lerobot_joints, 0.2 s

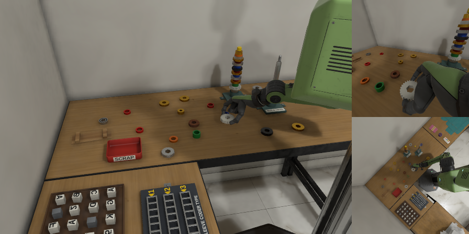R joints -34 22 126 -43 74, 359 -219 64, 38 44 -82, 75 -66 0, 33, tips 16 14 120, 16 82 120, 6 44 63, -10 42 56. Torso joints 738. Base. Camera 94 696 704, 40 -72 -56, -88 -47 -2
{"j1.pos": -33.9, "j2.pos": 22.1, "j3.pos": 125.9, "j4.pos": -43.1, "j5.pos": 74.0, "grip.pos": 35, "thumb_x.pos": 16.0, "thumb_y.pos": 14.5, "thumb_z.pos": 119.8, "index_x.pos": 15.6, "index_y.pos": 81.5, "index_z.pos": 119.6, "middle_x.pos": 6.3, "middle_y.pos": 43.9, "middle_z.pos": 63.0, "ring_x.pos": -10.0, "ring_y.pos": 42.4, "ring_z.pos": 56.0, "t1.pos": 737.7, "forward.pos": 0.0, "left.pos": 0.0, "turn_left.pos": 0.0}

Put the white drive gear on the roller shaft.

{"j1.pos": -33.8, "j2.pos": 21.6, "j3.pos": 124.7, "j4.pos": -42.0, "j5.pos": 73.5, "grip.pos": 19, "thumb_x.pos": 15.9, "thumb_y.pos": 23.5, "thumb_z.pos": 117.5, "index_x.pos": 16.6, "index_y.pos": 70.9, "index_z.pos": 117.4, "middle_x.pos": 6.3, "middle_y.pos": 43.9, "middle_z.pos": 62.9, "ring_x.pos": -9.9, "ring_y.pos": 41.6, "ring_z.pos": 56.3, "t1.pos": 763.6, "forward.pos": 0.0, "left.pos": 0.0, "turn_left.pos": 0.0}
